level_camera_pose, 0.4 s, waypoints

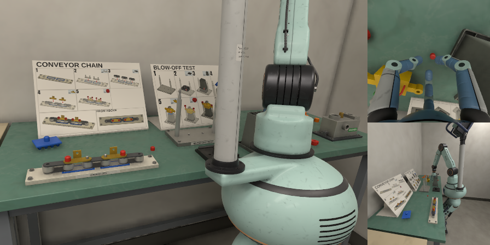R 397 336 1049, 0 100 1, -97 0 -23, 30, tips 0 -23 146, 20 12 146, -20 12 146. Base. Camera 394, 2 31 95, 100 -7 0
R599584512500600501403500477030t500500500i500500500m500500500 B500500500

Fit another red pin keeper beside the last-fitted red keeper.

R597588512496600499406496465019t500504498i495498498m504497498
